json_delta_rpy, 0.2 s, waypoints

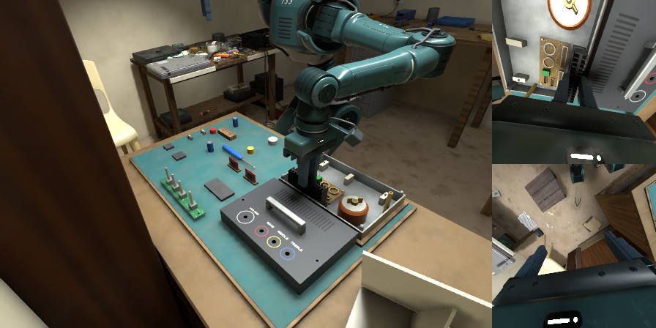R 357 -215 307, 0 0 -100, 0 100 0, 110. L 273 603 74, 1 0 -100, 91 41 1, 19. Base. Camera 501 1058 477, -16 -80 -58, -97 24 -6

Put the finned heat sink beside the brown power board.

{"right": {"position": {"x": 0.0, "y": -0.1, "z": -0.1}}, "left": {"position": {"x": 0.3, "y": -0.9, "z": -7.6}, "grip": 0.09}, "base": {"forward": -0.2, "left": 0.0, "turn_left": 0.0}}
